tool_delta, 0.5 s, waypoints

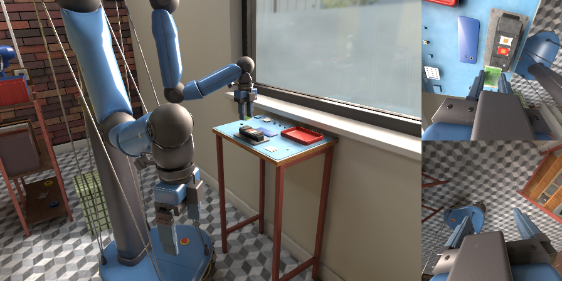R -78 384 452, 0 100 0, -38 0 -93, 94. L 135 411 1220, 0 100 -1, -85 0 -52, 33. Base. Camera 495, -2 39 92, 100 6 0

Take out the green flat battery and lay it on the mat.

R500500500500500500500 L452487553500500500490 B500500500
